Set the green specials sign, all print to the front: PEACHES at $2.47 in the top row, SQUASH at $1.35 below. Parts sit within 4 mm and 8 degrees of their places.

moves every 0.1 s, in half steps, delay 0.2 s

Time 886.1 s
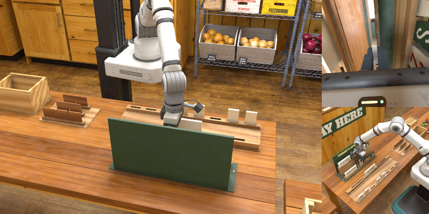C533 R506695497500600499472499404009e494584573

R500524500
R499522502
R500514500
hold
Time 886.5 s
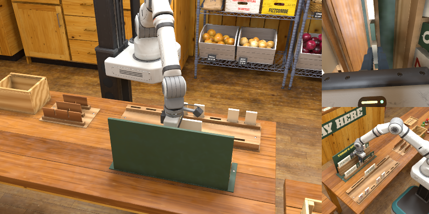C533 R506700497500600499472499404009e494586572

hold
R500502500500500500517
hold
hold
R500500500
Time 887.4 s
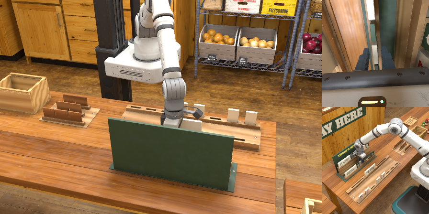C533 R506701497500600499472499404026e494587571

R500486500
R500468500
R500446500
R501432503
R501422507
R502422514
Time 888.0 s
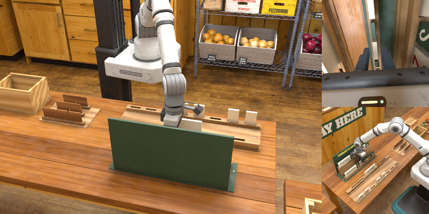C533 R506693497500600499472499404026e493582575

R503428523
R506440531
R509452539
R509464548
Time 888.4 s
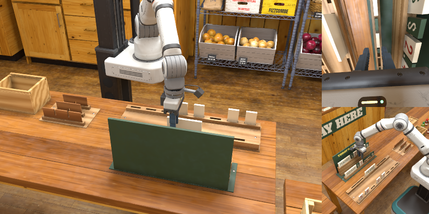C533 R506678501500600499472499404026e493573582

R509478557
R510490564
R514504575
R516514582
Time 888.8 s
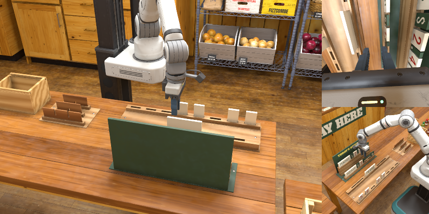C533 R508671513500600499472499404026e493565592

R517524589
R518532596
R519538599
R518540600
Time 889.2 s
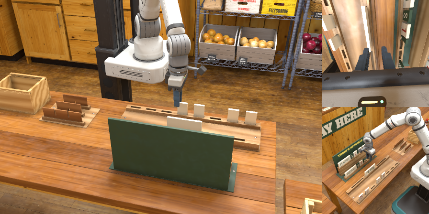C533 R512676531500600499471499404026e494559601

R519542599
R518544596
R515542584
R511540567
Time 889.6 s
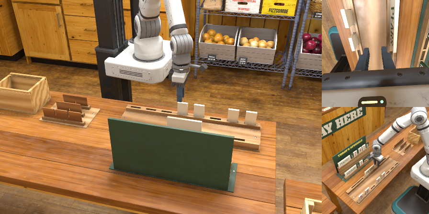C533 R516684549500600499471499404026e496555608

R509534544
R504528524
R502516510
R500506504
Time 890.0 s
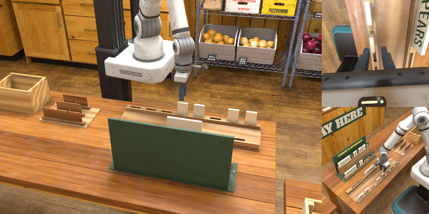C533 R518691561500600499472499404026e499555608

hold
hold
R500510500
R500520500
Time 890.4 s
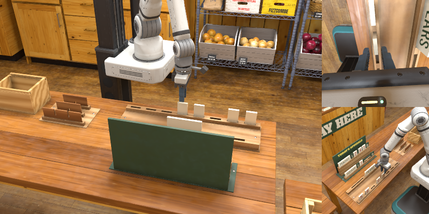C533 R518693562500600499472499404026e499556608

R500532500
R500538500
R500534500
R500524500
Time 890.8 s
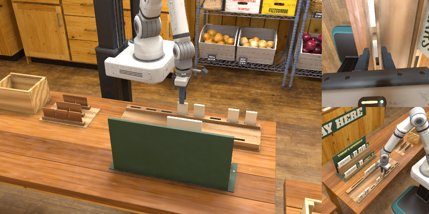C533 R518699562500600500472500404026e501559603

R500512500
hold
hold
R500498500500500500474
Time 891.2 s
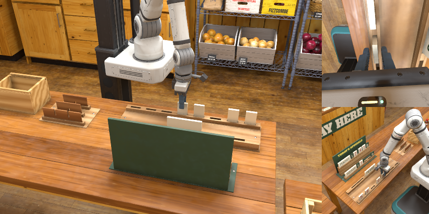C533 R518702562500600500472500404026e502561601

hold
R500500500
hold
hold
hold
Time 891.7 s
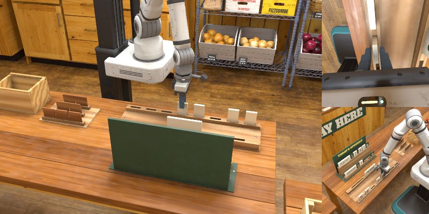C533 R518702562500600500472500404010e502560601

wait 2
R500486500
R500470500
R500456500
R497450497
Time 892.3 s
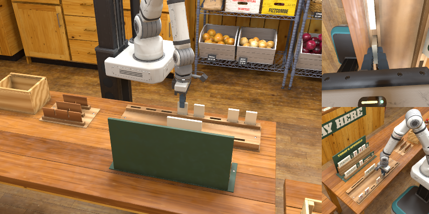C533 R518699562500600500472500404009e501559603

R492450483
R483454466
R470456445
R461454427
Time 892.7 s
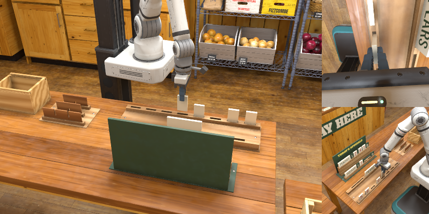C533 R516689558500600499472500404009e497555609

R455452416
R454454413
R455460416
R458470419
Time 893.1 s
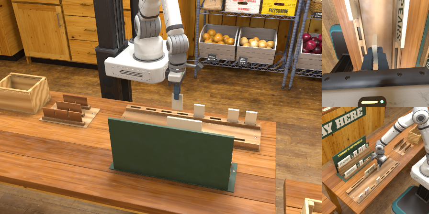C533 R508680542500600500472500404009e492555606

R462484424
R465496427
R468510431
R470522431
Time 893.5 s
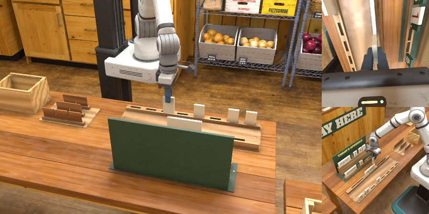C533 R500676528500600500472500404009e489559599

R472538435
R475548438
R479554444
R484556453
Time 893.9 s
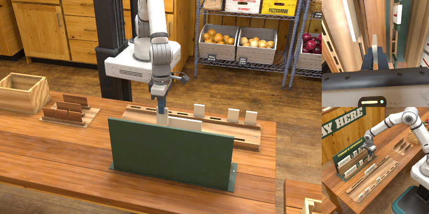C533 R494683513500600500472500404009e487568587

R489546466
R492532479
R496514489
hold
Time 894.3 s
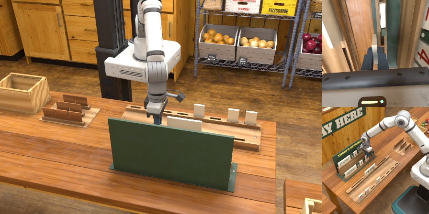C533 R491692505500600500472500404009e486576579

hold
hold
hold
R497502488
R494506480
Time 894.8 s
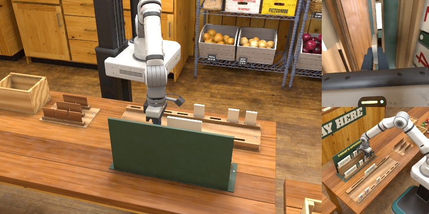C533 R491693505500600499472499404009e486577578

R495508482
R497508492
R499508497
R500512500
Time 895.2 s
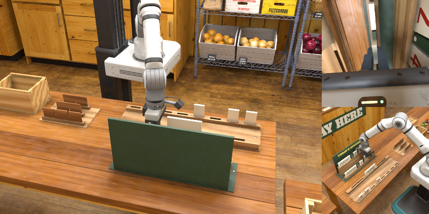C533 R490694502500600500472500404009e485579576

R500518500
R500522500
R500524500
R500522500
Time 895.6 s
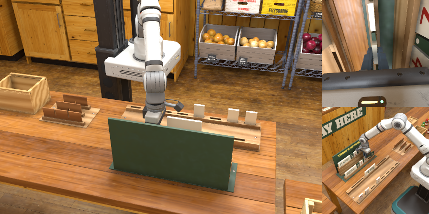C533 R490698502500600500472500404009e486581575

R500514500
hold
hold
R500502500500500500517
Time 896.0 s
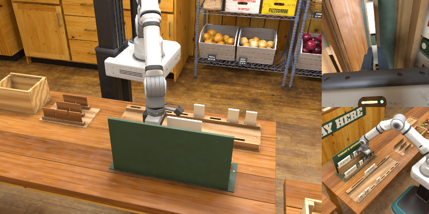C533 R490700502500600500472500404009e486582573

hold
hold
hold
hold
hold
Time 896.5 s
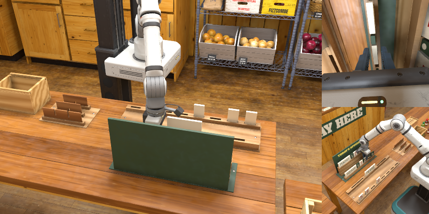C533 R490701502500600500472500404026e486583573

R500498500
hold
R500492500
R500478500
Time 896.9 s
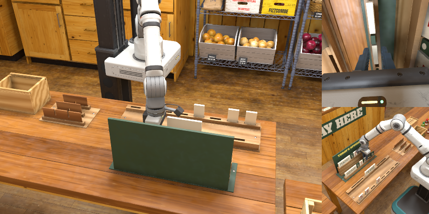C533 R490700502500600500472500404026e486583573

R500456500
R502434501
R507422503
R516420507
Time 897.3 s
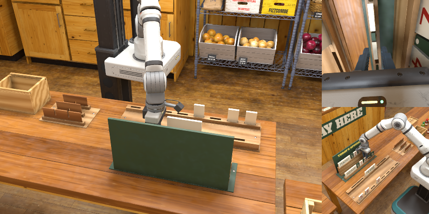C533 R490693502500600500472500404026e485579576

R525428512
R537440515
R548452520
R559462525
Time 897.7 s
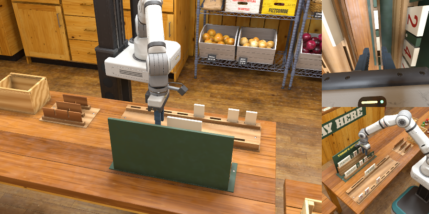C533 R495678504500600499472499404026e487571583

R570474530
R580486532
R591498537
R600508541
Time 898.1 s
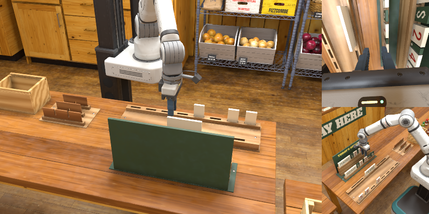C533 R509672510500600499472499404026e493567589

R605512543
R608514542
R608516542
R607518544
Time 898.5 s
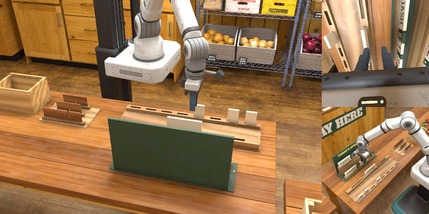C533 R530674518500600500472500404026e503567592

R607516544
R607516544
R607518544
R609518545
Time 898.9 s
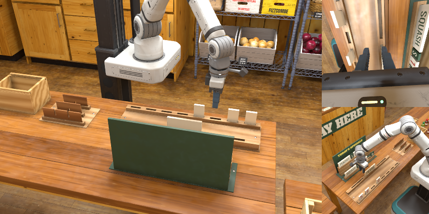C533 R555678528500600500472500404026e514568595

R607522544
R604528543
R595536538
R578542531
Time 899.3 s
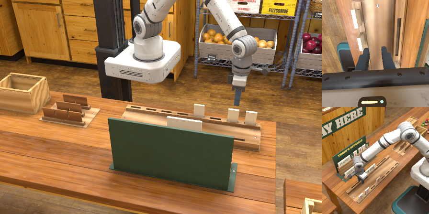C533 R574682536500600500472500404026e526573597

R555546523
R532542512
R513528506
R504512502
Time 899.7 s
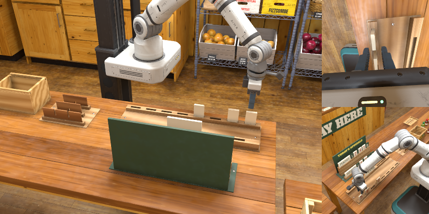C533 R587692541500600500472500404026e534580597

hold
R498500499
hold
hold
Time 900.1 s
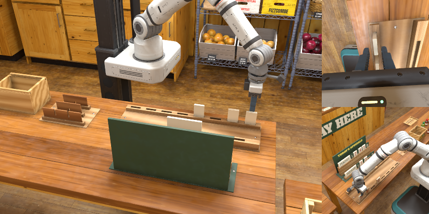C533 R587693541500600500472500404026e535581596

R500508500
R500520500
R499534502
R499538502
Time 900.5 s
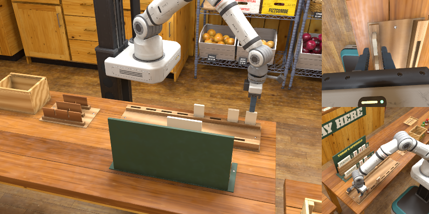C533 R587695541500600500472500404026e535582596

R500534500
R500524500
R500512500
hold
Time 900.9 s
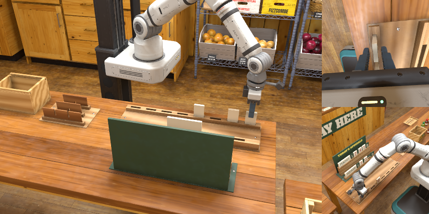C533 R587702541500600500472500404026e537585594

hold
R500500500498500499474
hold
R499500502500500500500
hold
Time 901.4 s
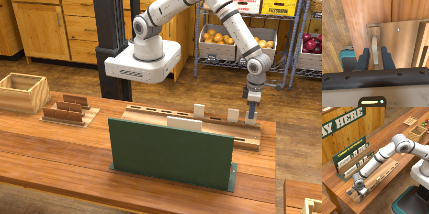C533 R587702541501600499472499404022e537585594

hold
hold
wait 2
R500484500
R500464500
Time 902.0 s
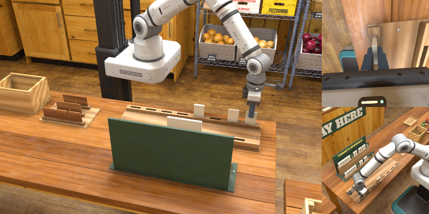C533 R587702541501600499472500404009e537585594

R500436500
R498418499
R499398497
R496388498
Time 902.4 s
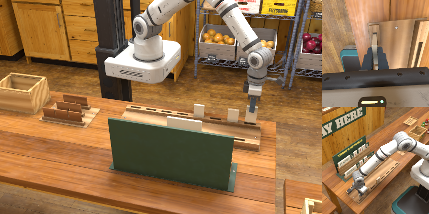C533 R587691541501600499472500404009e534579597

R492382499
R488382497
R485386495
R480394495
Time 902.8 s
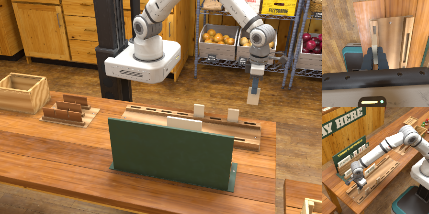C533 R585664541501600499472500404009e528570603

R474406495
R468418494
R464436492
R459450493
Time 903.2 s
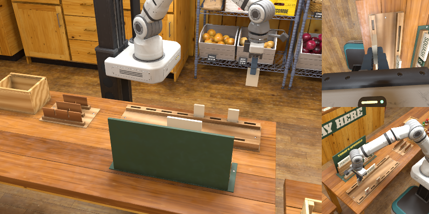C533 R580646540501600499472500404009e521564607

R453466492
R449480492
R443498490
R437514489
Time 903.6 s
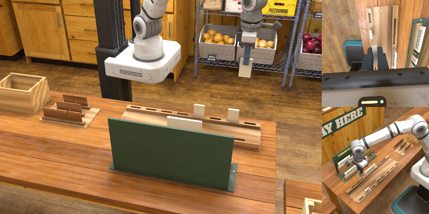C533 R570640538501600499472500404009e515560610

R427530487
R416542486
R406552484
R402556484
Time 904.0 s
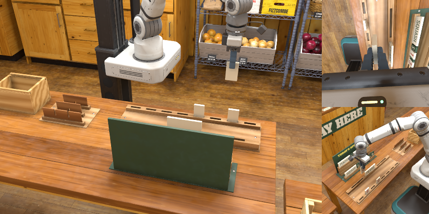C533 R554647535501600500472500404009e508557610

R400558483
R398560482
R398560482
R400560483
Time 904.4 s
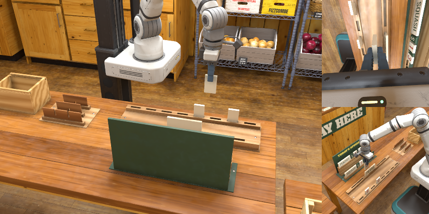C533 R534659532501600500472500404009e501556608

R400558483
R398558482
R398558482
R401558481
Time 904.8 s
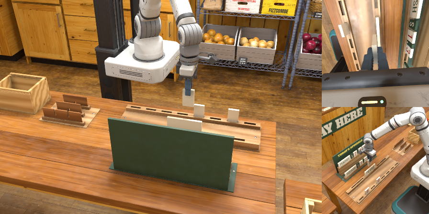C533 R516670529501600499472500404009e495558602

R401558475
R404558470
R410556461
R418550454
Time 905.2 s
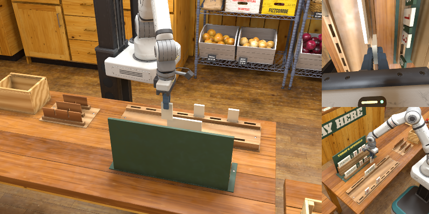C533 R495682524501600500472500404009e487563594

R432542447
R449534444
R467524452
R482514463
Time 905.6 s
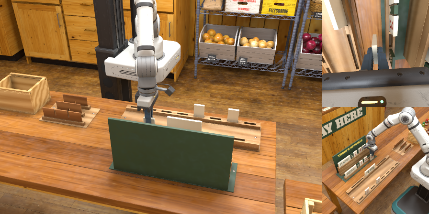C533 R481691514500600500472500404009e481571584

R491506481500500500500
hold
hold
hold
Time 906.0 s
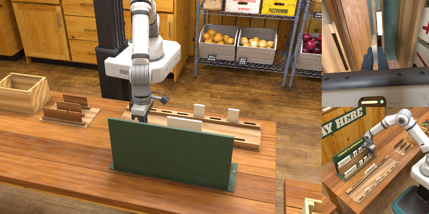C533 R478693509500600500472500404009e479575580

hold
R497502488
R494504480
R495508482
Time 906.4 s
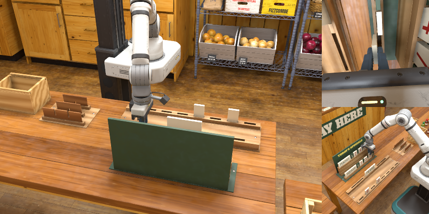C533 R478693508500600500472500404009e479575579

R497508492
R499510497
R500512500
R502518501
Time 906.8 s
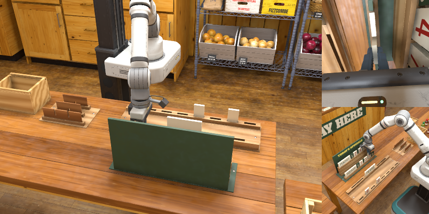C533 R477695505500600500472500404009e479577577

R502522501
R500526500
R500522500
R499514502
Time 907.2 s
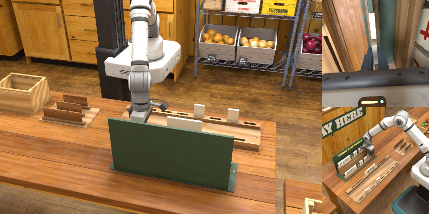C533 R477700505500600500472500404009e479579576

hold
hold
R500500500500500500517
hold
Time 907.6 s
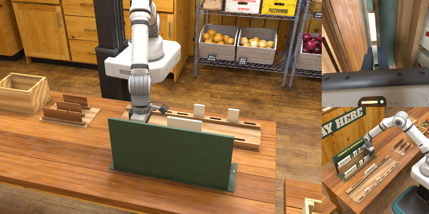C533 R477701506500600499472500404009e479580575

hold
hold
hold
hold
hold
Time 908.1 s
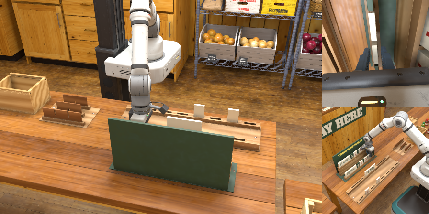C533 R477701506500600499472500404026e479580575

hold
hold
R500486500
R500470500
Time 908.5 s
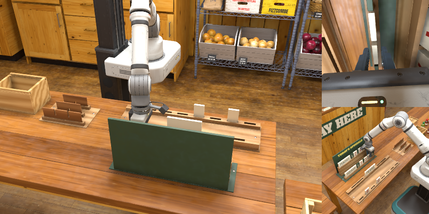C533 R477701506500600499472500404026e479580575

R500446500
R501430503
R502414510
R504410520
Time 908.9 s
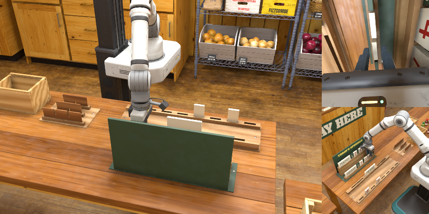C533 R477693506500600499472499404026e479575579

R508412530
R512422541500500500540
R516434556500500500540
R520442568500500500540
